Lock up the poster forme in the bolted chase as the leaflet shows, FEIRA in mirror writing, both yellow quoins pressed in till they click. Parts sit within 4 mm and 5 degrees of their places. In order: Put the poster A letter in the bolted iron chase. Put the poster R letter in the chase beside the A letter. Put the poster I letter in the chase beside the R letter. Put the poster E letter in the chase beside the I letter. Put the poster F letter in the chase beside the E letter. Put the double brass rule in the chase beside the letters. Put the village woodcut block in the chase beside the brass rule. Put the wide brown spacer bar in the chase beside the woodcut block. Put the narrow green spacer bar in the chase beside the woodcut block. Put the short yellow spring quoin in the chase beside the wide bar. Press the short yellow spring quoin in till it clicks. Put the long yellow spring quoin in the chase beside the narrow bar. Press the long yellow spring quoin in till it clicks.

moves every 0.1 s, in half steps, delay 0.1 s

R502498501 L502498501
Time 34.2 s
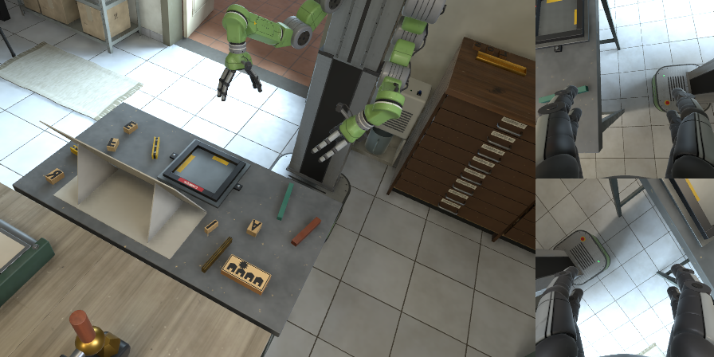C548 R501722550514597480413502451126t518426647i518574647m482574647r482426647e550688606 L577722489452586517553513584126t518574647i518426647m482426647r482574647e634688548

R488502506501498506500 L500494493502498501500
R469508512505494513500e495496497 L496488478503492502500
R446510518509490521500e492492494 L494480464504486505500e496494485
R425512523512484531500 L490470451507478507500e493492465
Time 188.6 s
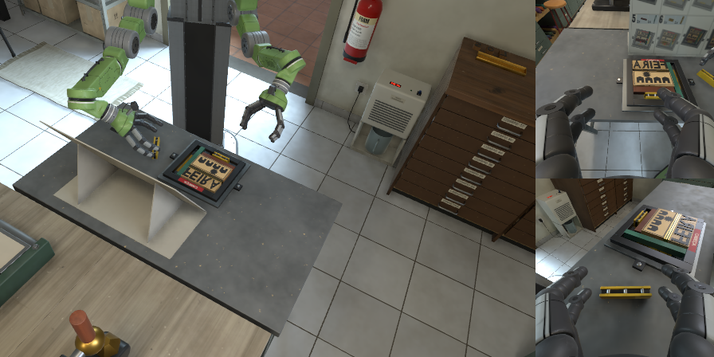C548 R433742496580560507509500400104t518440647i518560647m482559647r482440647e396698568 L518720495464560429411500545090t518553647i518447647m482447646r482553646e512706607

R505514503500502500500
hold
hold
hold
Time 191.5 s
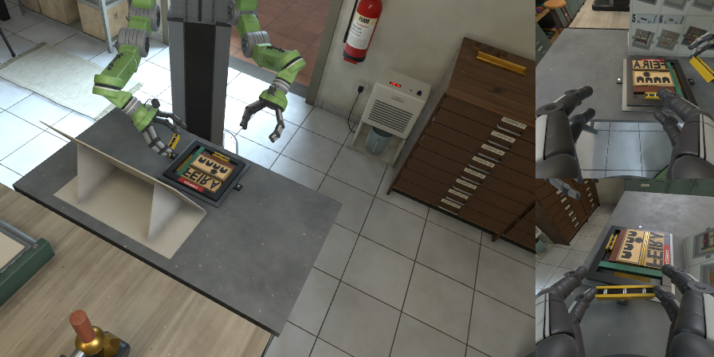C548 R452732487577561481475500403104t518440647i518560647m482550649r482450649e404701576 L518720495464560429411500545090t518553647i518447647m482447646r482553646e512706607

R544498480498526499500
R531498488498520499500
R516498494
hold
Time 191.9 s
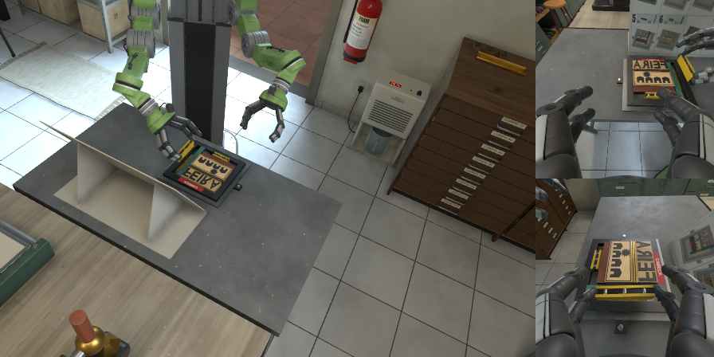C548 R461732481572560466457500410104t518440647i518560647m482550649r482450649e409704579 L519720495464560429411500545090t518553647i518447647m482447646r482553646e512706607

hold
hold
R496510502500502500500
R496522502
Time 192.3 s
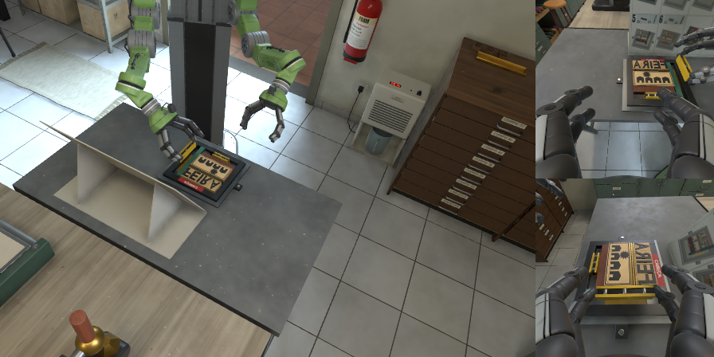C548 R462732481572560464455500410104t518440647i518560647m482550649r482450649e409704579 L518720495464560429411500545090t518553647i518447647m482447646r482553646e512706607

R496526502
R496524502
R499522502
R500520503
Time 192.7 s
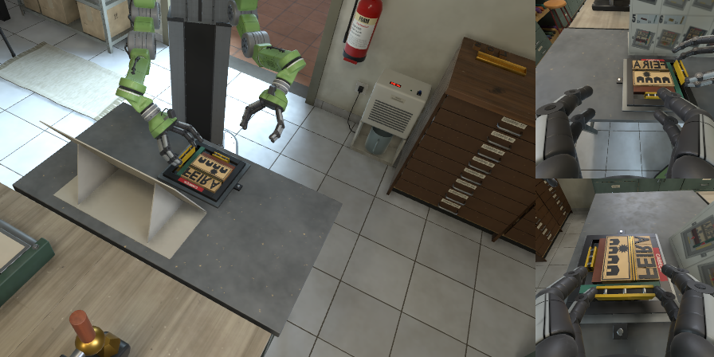C548 R461738481571560464455500411104t518440647i518560647m482550649r482450649e409706580 L518720495464560429411500545090t518553647i518447647m482447646r482553646e512706607

R502512501
R503506500
R503510500
R500518503
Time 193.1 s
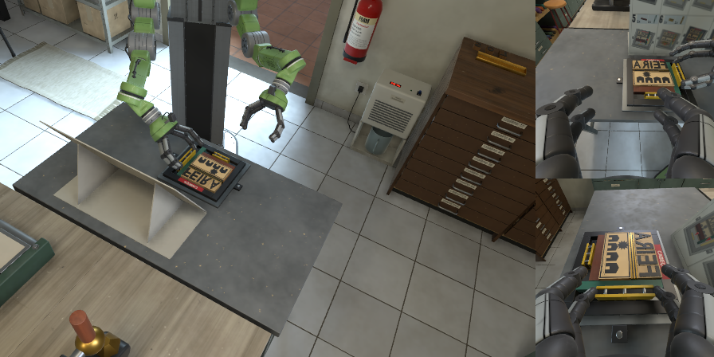C548 R462741480571560464455500411104t518440647i518560647m482550649r482450649e409707580 L518720495464560429411500545090t518553647i518447647m482447646r482553646e512706607

R500514503
hold
hold
hold
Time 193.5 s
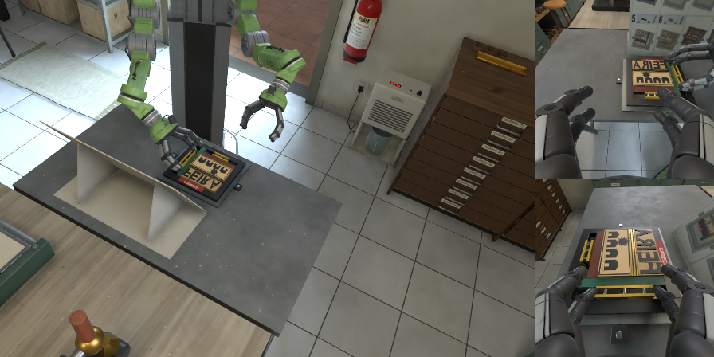C548 R462743480571560464455500411104t518440647i518560647m482550649r482450649e409708580 L518720495464560429411500545090t518553647i518447647m482447646r482553646e512706607

Rm500512499r500488499
Rm500514499r500486499
Rm500517497r500483497
Rm500508499r500484496
Rm500504499r500492498
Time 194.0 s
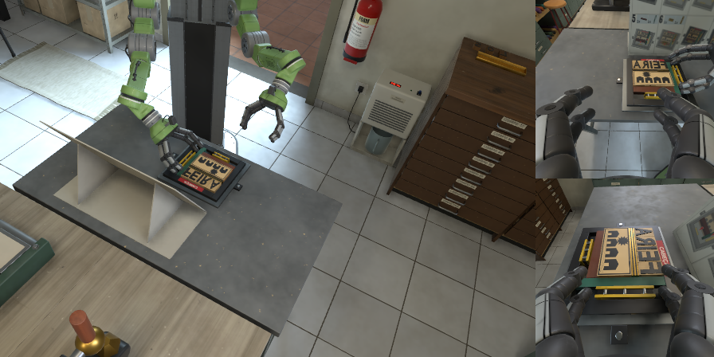C548 R462743480571560464455500411104t518440647i518560647m482560648r482437648e409708580 L518720495464560429411500545090t518553647i518447647m482447646r482553646e512706607

Rm500501500r500504501
Rm500498501r500510503
Rm500496501r500510502
Rm500494501r500515503
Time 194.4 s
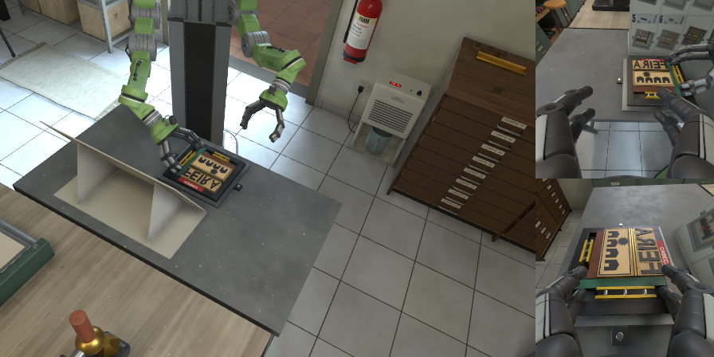C548 R462743480571560464455500411104t518440647i518560647m482561648r482434647e409708580 L518720495464560429411500545090t518553647i518447647m482447646r482553646e512706607

Rm500493501r500518503
Rm500493500r500518502
hold
R503494500m500501500r500507501
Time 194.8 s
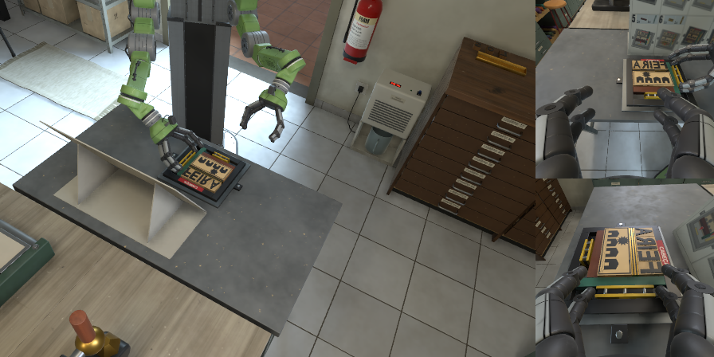C548 R462743481571560464455500411104t518440647i518560647m482554649r482448649e409708580 L518720495464560429411500545090t518553647i518447647m482447646r482553646e512706607

R503472500m500505500r500498500
R503450502m500509499r500491499
R502462504m500506499r500484497
R501488506m500502499r500490498
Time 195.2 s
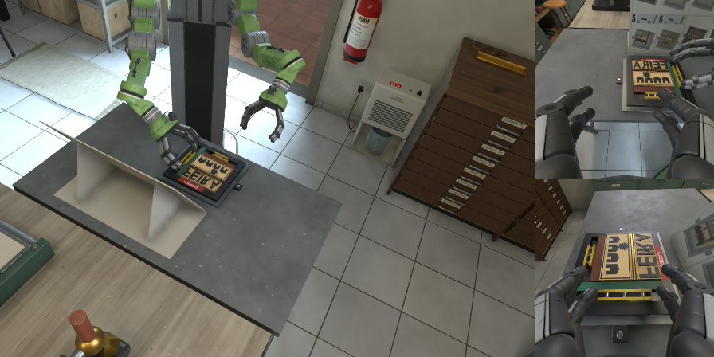C548 R462738480571560464455500411104t518440647i518560647m482558649r482447650e409706580 L518720495464560429411500545090t518553647i518447647m482447646r482553646e512706607

R499498504m500499499r500498498
Rr500503499
Rm500499499r500503499
R504496518503500500500
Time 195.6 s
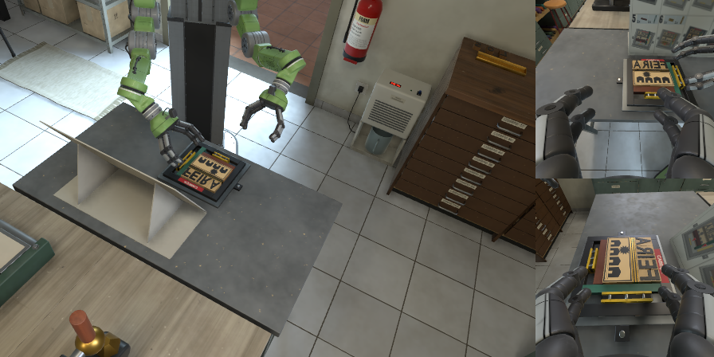C548 R462737481571560464455500411104t518440647i518560647m482559647r482440647e409706580 L518720495464560429411500545090t518553647i518447647m482447646r482553646e512706607

R513494541507500497500r500501500
R518496557508500496500
R520500561508500496500
R515506545
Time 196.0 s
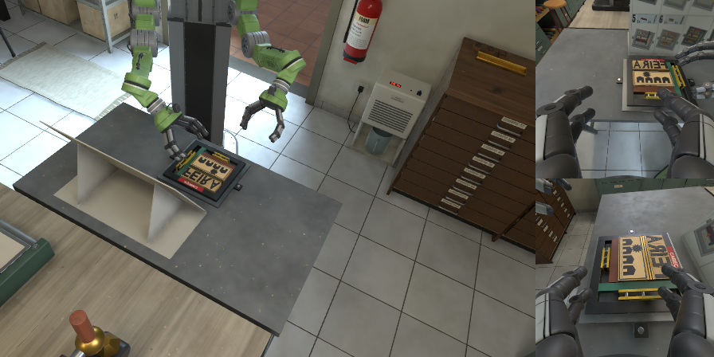C548 R465736489572560466454505411104t518440647i518560647m482559647r482441647e410707586 L518720495464560429411500545090t518553647i518447647m482447646r482553646e512706607

R506514519
R500520503501498498500
R498524499
R499524502
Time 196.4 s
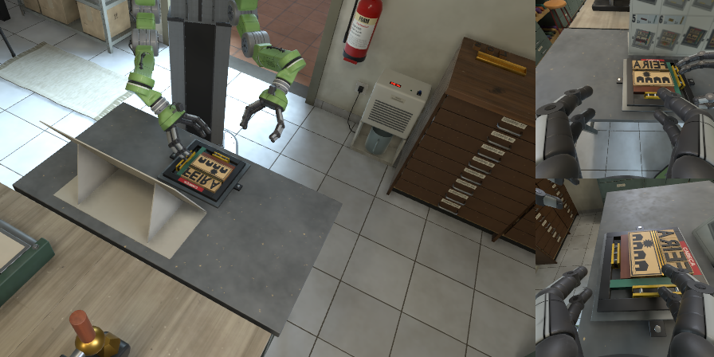C548 R467739493573560467455506411104t518440647i518560647m482558647r482441647e410709590 L518720495464560429411500545090t518553647i518447647m482447646r482553646e512706607

R499532504m500503500
R499534504m500505500
Rm500506500
Rm500508500
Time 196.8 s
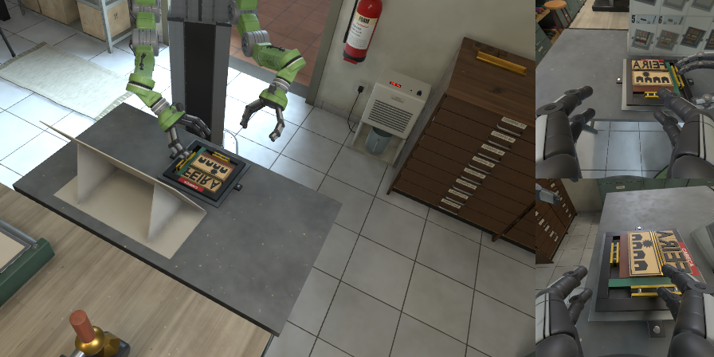C548 R467740493573559465455503411104t518440647i518560647m482557646r482441647e410710590 L519719496464560429411500545090t518553647i518447647m482447646r482553646e512706607

R499530502
Rm500503500r500499500
R499518502t500494500i500506500m500510500r500493500
R500500500t500488500i500512500m500518499r500488500
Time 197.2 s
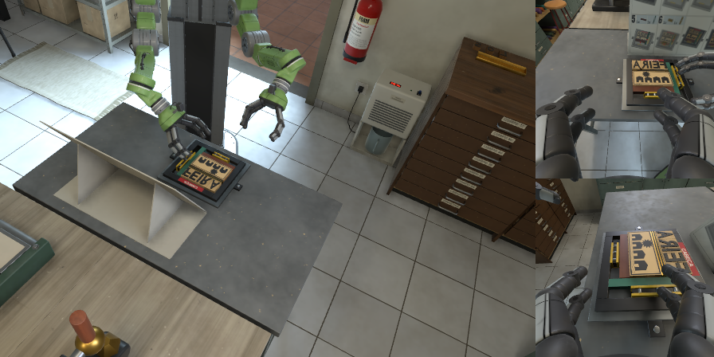C548 R467740493573559465455502411104t518440647i518560647m482557647r482440647e410710591 L518719496464560429411500545090t518553647i518447647m482447646r482553646e512706607

R498476499i500513500m500523498r500487500
R496448499t500493500m500523496
R476426513501500498500m500504499
R451426531496500502500m500494502
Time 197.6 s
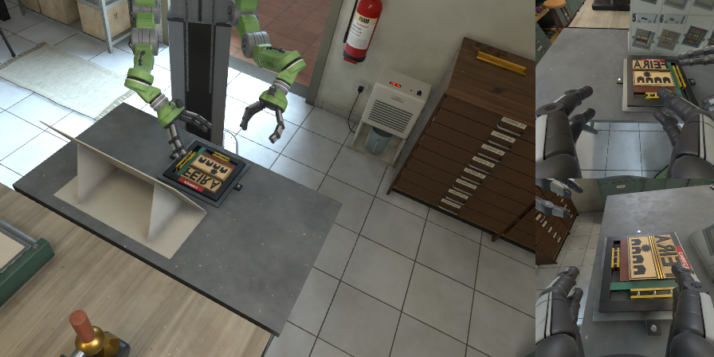C548 R466733493573560467455506411126t518427647i518574647m482583644r482426647e410707589 L518720494464560429411500545090t518553647i518447647m482447646r482553646e512706607

R430440543493500503500m500492503
R422456545493500503500m500498500e477508535 Le501498498
R430472536m500502498
R446482528498498503500m500504497
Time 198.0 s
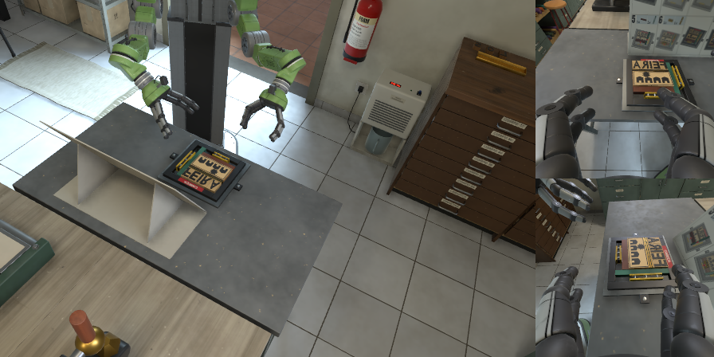C548 R452721501571560464454501411126t518426647i518574647m482570650r482426647e406706597 L518719496464560429411500545090t518553647i518447647m482447646r482553646e512706607

R468490517m500505497
R487498508m500505496
R498498503500500500500
hold
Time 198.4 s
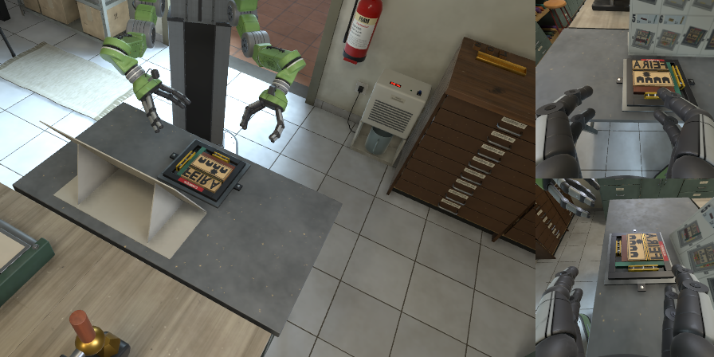C548 R446720504571560464455500411126t518426647i518574647m482571649r482426647e404706600 L518720495464560429411500545090t518553647i518447647m482447646r482553646e512706607

hold
hold
hold
hold
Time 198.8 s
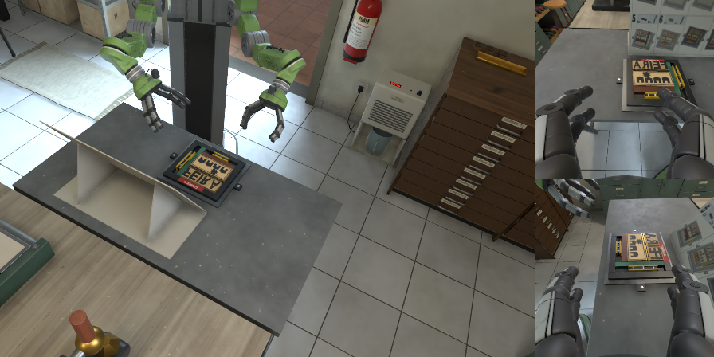C548 R446720504571560464454500411126t518426647i518574647m482574647r482426647e404706600 L518720495464560429411500545090t518553647i518447647m482447646r482553646e512706607

hold
hold
hold
hold
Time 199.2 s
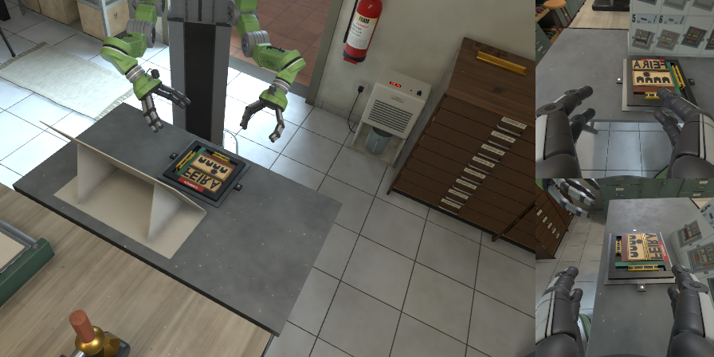C548 R446720504571560464455500411126t518426647i518574647m482574647r482426647e404706600 L518720495464560429411500545090t518553647i518447647m482447646r482553646e512706607

hold
hold
hold
hold
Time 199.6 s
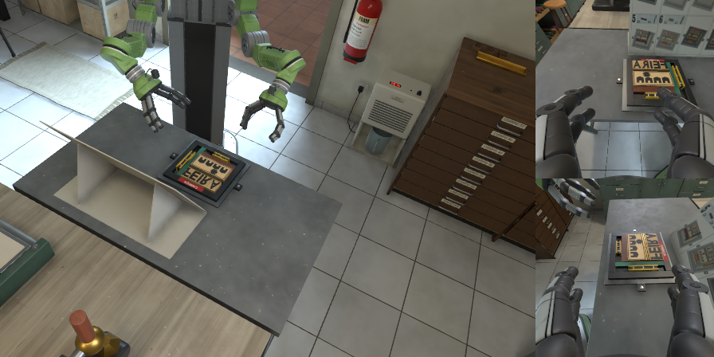C548 R446720504571560464455500411126t518426647i518574647m482574647r482426647e404706600 L518720495464560429411500545090t518553647i518447647m482447646r482553646e512706607

done
